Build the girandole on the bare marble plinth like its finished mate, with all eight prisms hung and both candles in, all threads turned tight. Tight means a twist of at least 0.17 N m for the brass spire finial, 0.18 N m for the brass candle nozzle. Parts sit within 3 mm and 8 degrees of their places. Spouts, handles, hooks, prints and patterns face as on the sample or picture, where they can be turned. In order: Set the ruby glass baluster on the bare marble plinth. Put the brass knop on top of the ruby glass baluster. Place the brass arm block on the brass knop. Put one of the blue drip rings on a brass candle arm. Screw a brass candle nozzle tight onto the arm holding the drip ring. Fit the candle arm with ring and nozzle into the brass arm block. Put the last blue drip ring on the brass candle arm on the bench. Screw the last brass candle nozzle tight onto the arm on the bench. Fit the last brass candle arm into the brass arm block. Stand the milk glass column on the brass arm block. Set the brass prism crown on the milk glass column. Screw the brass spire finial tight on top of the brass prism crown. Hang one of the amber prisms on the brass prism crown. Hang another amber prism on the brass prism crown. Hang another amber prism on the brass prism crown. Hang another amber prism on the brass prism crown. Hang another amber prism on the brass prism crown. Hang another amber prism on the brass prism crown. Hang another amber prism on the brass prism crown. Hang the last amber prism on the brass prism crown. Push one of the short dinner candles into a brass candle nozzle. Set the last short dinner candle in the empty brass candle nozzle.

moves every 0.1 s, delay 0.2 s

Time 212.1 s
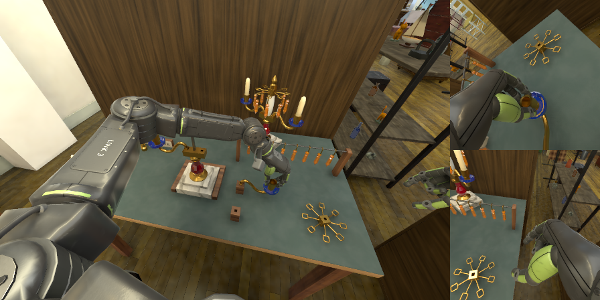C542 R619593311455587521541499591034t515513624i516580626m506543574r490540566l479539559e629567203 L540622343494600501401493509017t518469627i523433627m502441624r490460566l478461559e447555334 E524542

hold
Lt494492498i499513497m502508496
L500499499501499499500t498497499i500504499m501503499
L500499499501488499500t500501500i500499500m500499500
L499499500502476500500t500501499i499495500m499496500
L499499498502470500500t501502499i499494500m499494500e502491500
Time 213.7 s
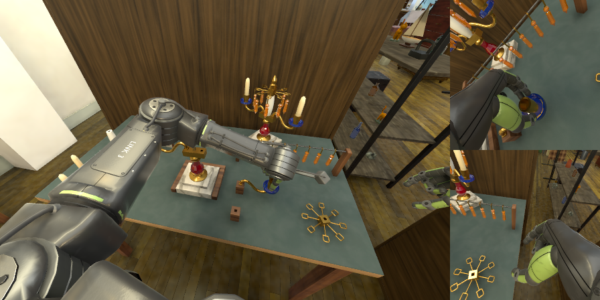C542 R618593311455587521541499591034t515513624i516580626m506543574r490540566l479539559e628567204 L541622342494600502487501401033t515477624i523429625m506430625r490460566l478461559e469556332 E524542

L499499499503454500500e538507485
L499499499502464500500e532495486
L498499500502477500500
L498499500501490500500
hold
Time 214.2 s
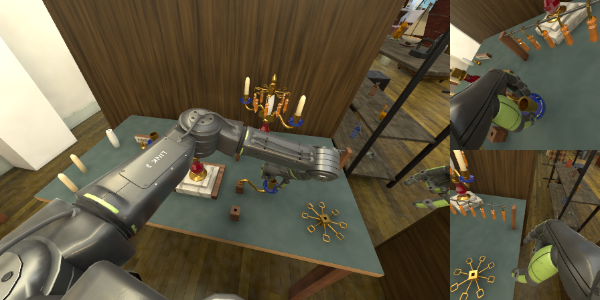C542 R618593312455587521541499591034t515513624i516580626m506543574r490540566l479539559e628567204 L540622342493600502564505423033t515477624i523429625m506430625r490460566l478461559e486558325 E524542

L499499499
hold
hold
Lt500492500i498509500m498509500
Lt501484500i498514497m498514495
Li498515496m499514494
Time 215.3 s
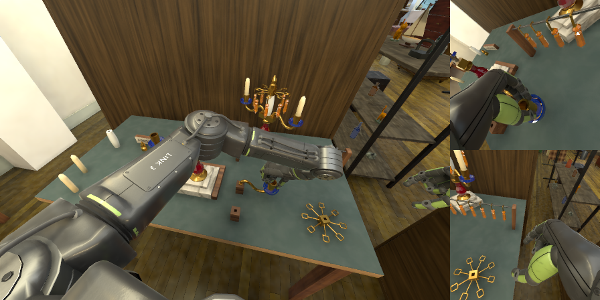C542 R618593311455587521541499591034t515513624i516580626m506543574r490540566l479539559e628567204 L540622342494600501567505426018t516473627i522442623m502438623r490460566l478461559e486558325 E524542

Lt499466489m501515492
hold
hold
L498499499500507501500
L498499499499514501500
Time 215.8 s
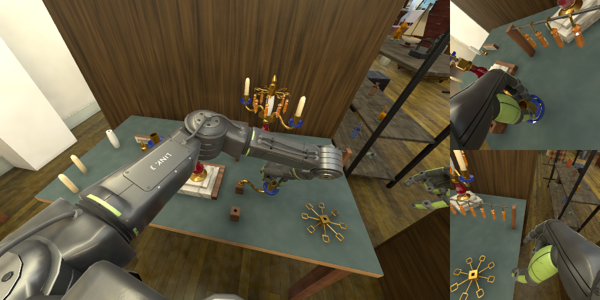C542 R618593311455587521541499591034t515513624i516580626m506543574r490540566l479539559e628567203 L540622342494600501567505426017t515472627i521442623m502438623r490460566l478461559e486558325 E524542

L498498499499520501500e489490506
L498498499499524500500
L499499500500500500500
L499499500
hold
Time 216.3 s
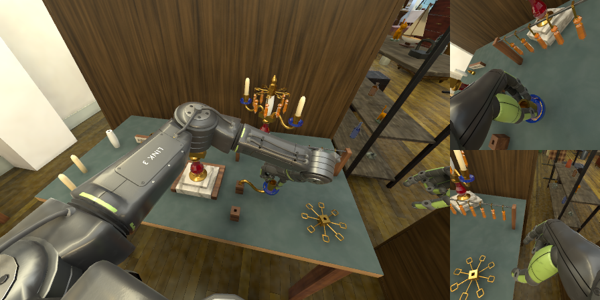C542 R618593311455587521541499591034t515513624i516580626m506543574r490540566l479539559e628567204 L541622342494600501549504413017t519471627i521441623m502439623r490460566l478461559e482556327 E524542

hold
hold
L498499499500501500500
L498499499500508500500
L498499499499516500500
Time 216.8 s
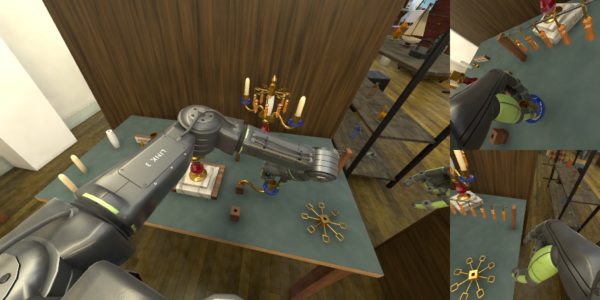C542 R618593311455587521541499591034t515513624i516580626m506543574r490540566l479539559e628567204 L540622342493600501552504415017t518471627i521441623m502438623r490460566l478461559e483556327 E524542

L498499499499519500500
L499499499499519501500
L499499499499519501500
L498499500499519500500e488491504
L498499500500514500500
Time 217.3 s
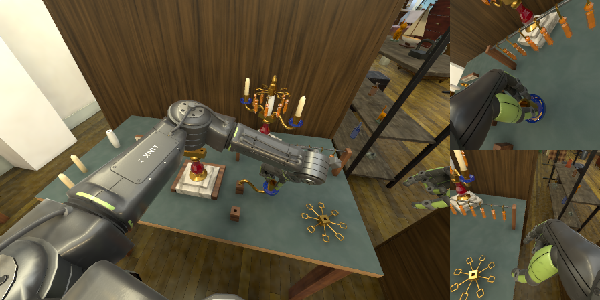C542 R618593311455587521541499591034t515513624i516580626m506543574r490540566l479539559e628567204 L540622342493600501523502403016t522471627i521440623m502440622r490460566l478461559e476554329 E524542

L498499499500509500500
L497500500500507500500
L497500500500506500500
L496500500500506501500
L496500500499506501500
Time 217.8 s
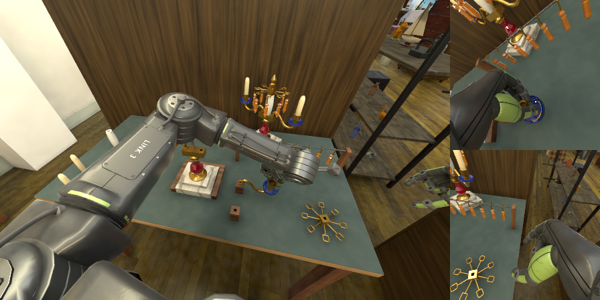C542 R618593311455587521541499591034t515513624i516580626m506543574r490540566l479539559e628567204 L541621342494600501504502400011t523468627i521444622m503440622r490460566l478461559e472551331 E524542

hold
hold
Lt492494498i500509496m502510495
Lt497498500i500503499m501503499
Lt500501500i500499500m500499500
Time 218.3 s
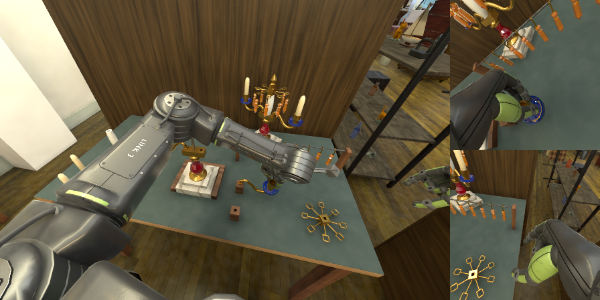C542 R618593312455587521541499591034t515513624i516580626m506543574r490540566l479539559e628567204 L541621342493600501498501400011t524469627i521444622m503441621r490460566l478461559e471551331 E524542

Lt500501500i499495501m499496501
Lt499503499i499494501m499494501
Lt493514497i501482502m500484502
Lt490513496i502478502m502488502
Lt490508497i503482502m503494502
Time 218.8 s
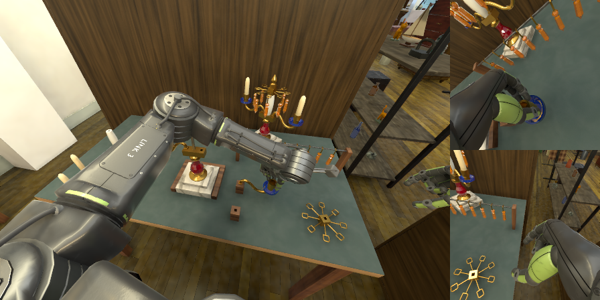C542 R618593311455587521541499591034t515513624i516580626m506543574r490540566l479539559e628567204 L540622342493600501498501400026t524475626i520436623m502433623r490460566l478461559e471551331 E524542

Lt495499499i502496501m503502501
Lt498496501i501506501m502502501
Lt500496501i501509500
hold
hold
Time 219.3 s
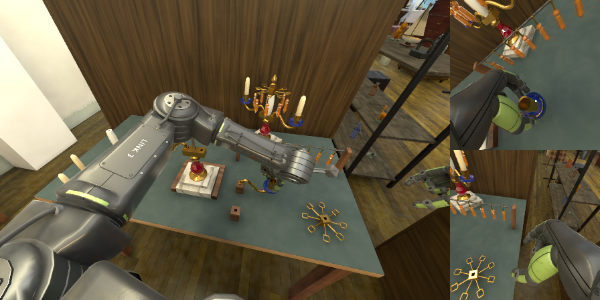C542 R618593311455587521541499591034t515513624i516580626m506543574r490540566l479539559e628567204 L540622342493600501498501400038t515480624i523425626m506428625r490460566l478461559e471551331 E524542

L498498500501500499500t500499500i500501500
L497497500
L498498500501500499500
L499498500
hold
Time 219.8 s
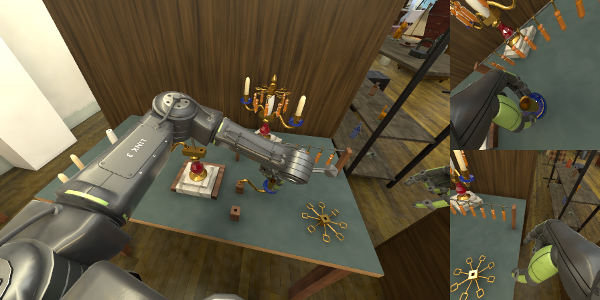C542 R618593311455587521541499591034t515513624i516580626m506543574r490540566l479539559e628567204 L540621342494600502498502400035t515479625i524428625m506428625r490460566l478461559e470551331 E524542

hold
Lt501486500i498508501m497508502
Lt501482500i498514497m498514496
Lt501485500i498515496m499515494
Lt501482498i498516495m501516493
Lt502472493i498516494m501515492
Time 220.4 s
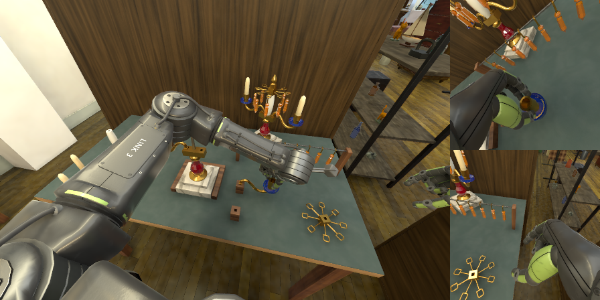C542 R618593311455587521541499591034t515513624i516580626m506543574r490540566l479539559e628567204 L540621342494600502498502400021t516471626i523434625m504436625r490460566l478461559e470551331 E524542

Lt503469491i498516494m501515492
Li498516494
hold
hold
hold
hold
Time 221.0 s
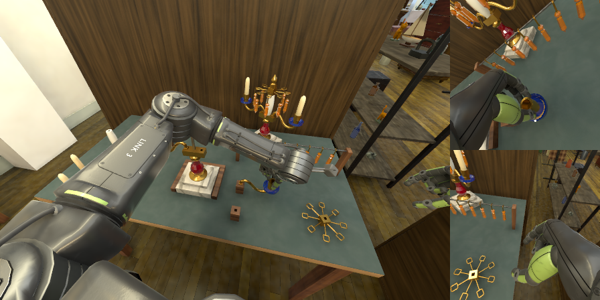C542 R618593311455587521541499591034t515513624i516580626m506543574r490540566l479539559e628567204 L540621342494600502498502400020t515473627i522437625m505439623r490460566l478461559e470551331 E524542

hold
L500499499
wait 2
L499499499500508500500
L499499499499516500500
L499499499499519500500
L500499499499520500500
L500499499499519500500e486494502
L500499499499519499500
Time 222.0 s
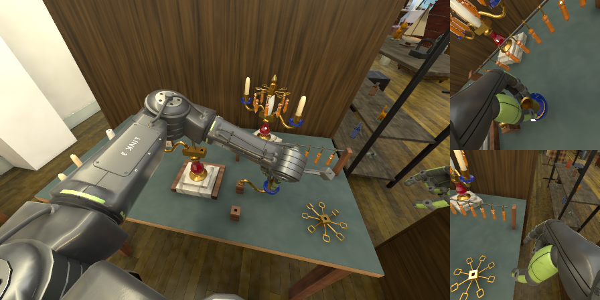C542 R618593311455587521541499591034t515513624i516580626m506543574r490540566l479539559e629567204 L540621342494600502476500403019t520472627i521436625m505440623r490460566l478461559e464550333 E524542

L501499499499520499500
L501499498499520500500
L502499498499520500500
L502499498499519499500
L502499497499512499500
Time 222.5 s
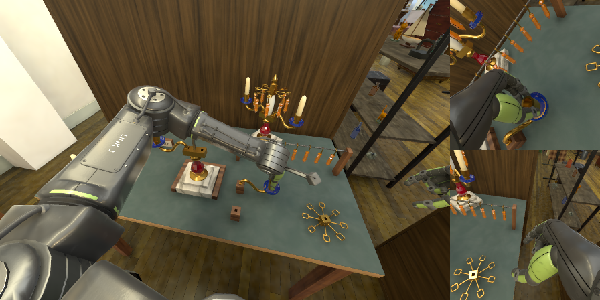C542 R619592311455587521541499591034t515513624i516580626m506543574r490540566l479539559e629567204 L540621342493600502444498417017t526472627i521436625m505443622r490460566l478461559e456548333 E524542

L502499497
Lt489471491
hold
Lt493478495i500512496m501506496
Lt497493499i500504499m500502499
Lt500501500i500499500m500499500
Lt499503499i500497500m500497500
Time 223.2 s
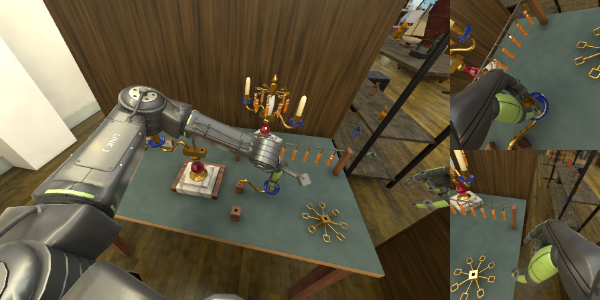C542 R619592311455587521541499591034t515513624i516580626m506543574r490540566l479539559e629567204 L540621342494600502434497425016t529471627i520437625m505444621r490460566l478461559e453548333 E524542

Lt499505499i500495500m500494500
Lt493511498i501488501m501484503
Lt490507498i502492500m501482503
Lt490502499i502498500m502483503
L497499500500499500500t493497499i502504500m501498501
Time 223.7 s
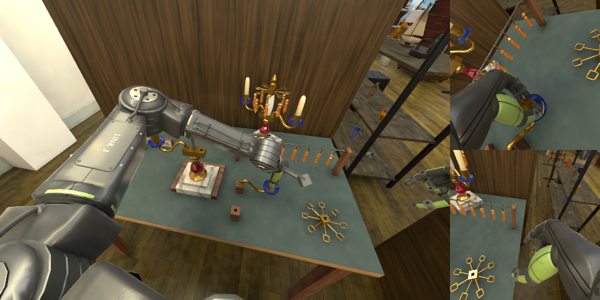C542 R618593311455587521541499591034t515513624i516580626m506543574r490540566l479539559e628567204 L540621342494600502433497426035t525480626i521427625m505433623r490460566l478461559e453548334 E524542

L498499500501495500500t496496500m501506501
L499499500501491500500e508499500
L500499500501489500500t498498500
L499499500501488499500
hold
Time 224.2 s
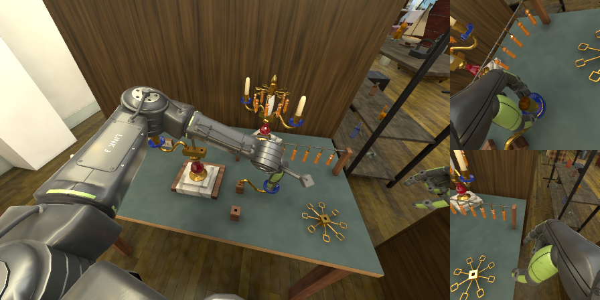C542 R618594311455587521541499591034t515513624i516580626m506543574r490540566l479539559e628567203 L540622342494600502440498420033t516478625i523430625m506429625r490460566l478461559e456550334 E524542

L499498500500498500500
L499498500
hold
Lt501492500i498507500m497507500
Lt501484500i498512498m498513496
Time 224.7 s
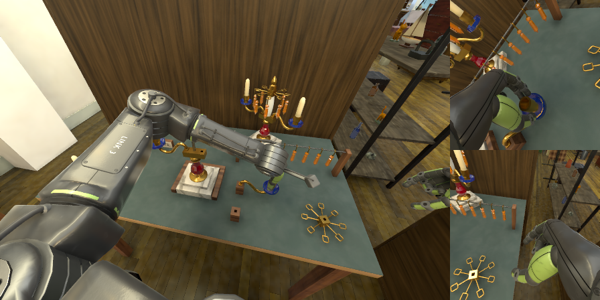C542 R618594311455587521541499591034t515513624i516580626m506543574r490540566l479539559e628567203 L540623342494600502447498415032t515477625i523430625m507430625r490460566l478461559e457550333 E524542

Li498513498m498514496
Lt501483498i499514496m500514494
Lt502474495i499515495m500515493
Lt502468491i499515494m501515492
Lt502467490
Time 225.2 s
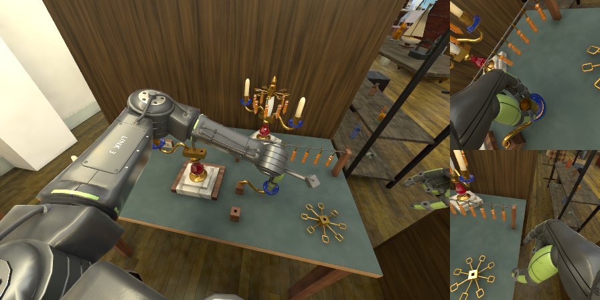C542 R618594311455587521541499591034t515513624i516580626m506543574r490540566l479539559e628567203 L540623342494600502447498415020t515473627i522437625m503439624r490460566l478461559e457550333 E524542

Lt501466490
Lt500466489
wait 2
L497496500500499498500
L497492500500500497500
L497489500500500497500
L498488500
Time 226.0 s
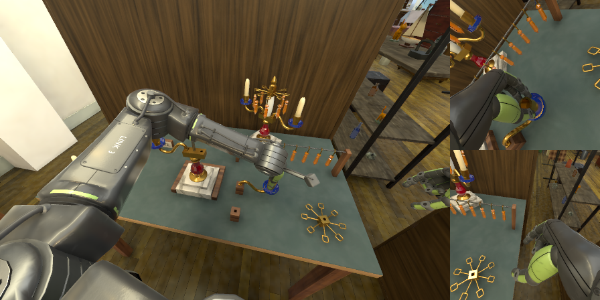C542 R618594311455587521541499591034t515513624i516580626m506543574r490540566l479539559e628567203 L540621342496600501447499415019t514471627i523437625m503438624r490460566l478461559e455550334 E524542

L499487499500500499500e498491499
L501485499
L501480499
L499474500
L493467501
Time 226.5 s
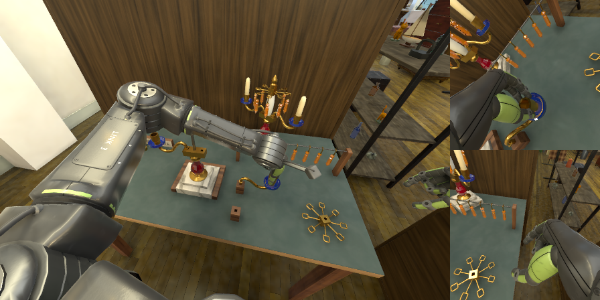C542 R618593311455587521541499591034t515513624i516580626m506543574r490540566l479539559e628567203 L540613342498600501447500415019t513471627i523437625m503438624r490460566l478461559e454545333 E524542

L487461503e485478496
L477458506501500501500e475477495
L468456508e468479493
L463457510501499501500e464481491
L462459510501499502500e464484489
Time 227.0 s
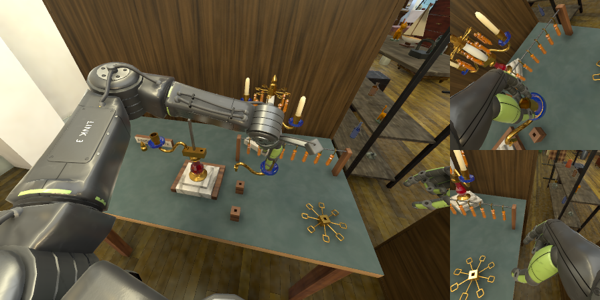C542 R618593311455587521541499591034t515513624i516580626m506543574r490540566l479539559e628567203 L529591345497600502448500415019t513471627i523437625m503438624r490460566l478461559e442534331 E524542

L461460511e464486487
L461462511501500502500
L462468510
L466478509501500502500
L479496506
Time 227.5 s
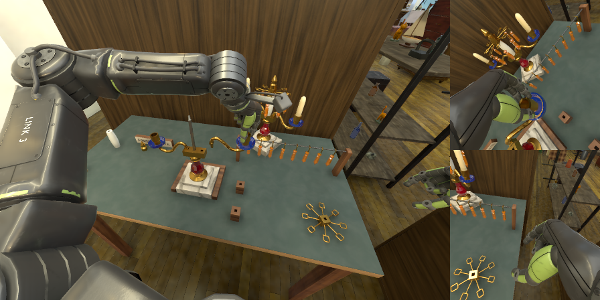C542 R619593311455587521541499591034t515513624i516580626m506543574r490540566l479539559e629567204 L510573351495600504448500414019t513471627i523437625m503438624r490460566l478461559e422528324 E524542

L492511502
L498512500
L499504499
hold
hold
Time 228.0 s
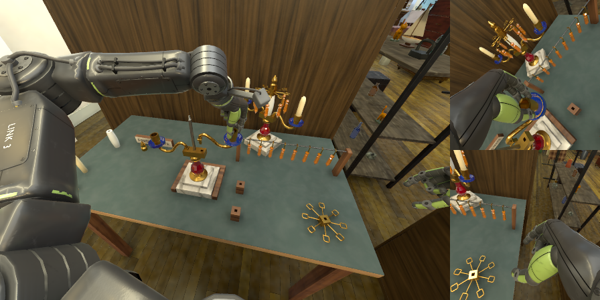C542 R619593311455587521541499591034t515513624i516580626m506543574r490540566l479539559e629567203 L505575352494600504448500415019t513471627i523437625m503438624r490460566l478461559e418531323 E524542

hold
hold
L500502501496501499500
L500506502492502499500
L499508501493501499500
L499508500496501499500
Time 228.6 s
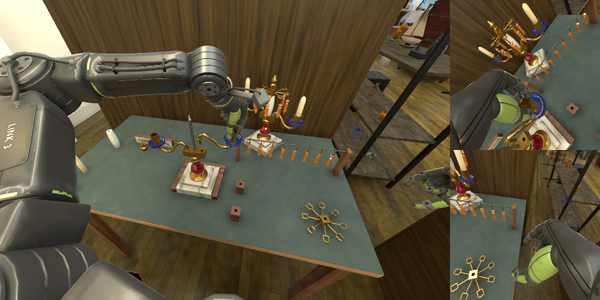C542 R619593311455587521541499591034t515513624i516580626m506543574r490540566l479539559e629567204 L505576352494600500447497415019t513471627i523437625m503438624r490460566l478461559e418532323 E524542

hold
L499500499
hold
hold
hold
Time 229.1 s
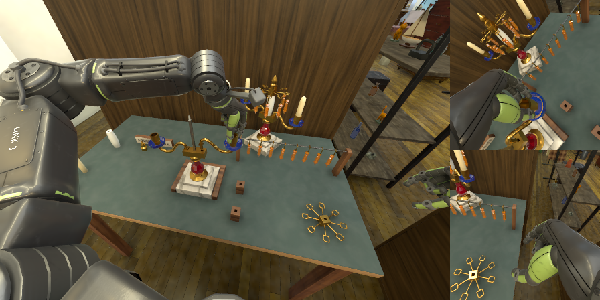C542 R619593311455587521541499591034t515513624i516580626m506543574r490540566l479539559e629567203 L505579352495600495446493416019t513471627i523437625m503438624r490460566l478461559e417533323 E524542

L499500499
L499502499
L498503499
L499504499
L499504499
L499505499
